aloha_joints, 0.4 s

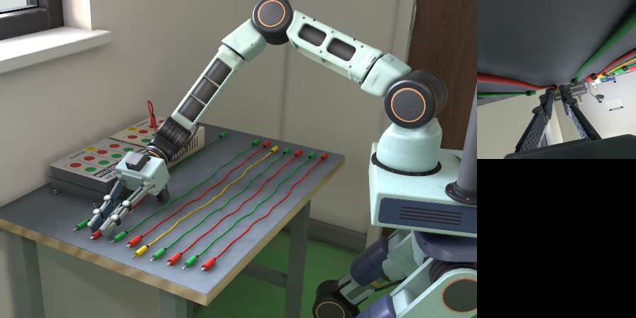R joints 23 66 34 91 70 39 37, 636 258 24, 28 88 -38, -95 30 1, 19. Torso joints 288. Base. Camera 200 1249 640, 15 -90 -40, -98 -18 3
[0.399, 1.149, 0.595, 1.594, 1.213, 0.678, 0.639, 0.14, 0.288, 0.000, 0.000, 0.000]

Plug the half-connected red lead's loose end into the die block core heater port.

[0.395, 1.175, 0.591, 1.579, 1.213, 0.675, 0.626, 0.14, 0.288, 0.000, 0.000, 0.000]
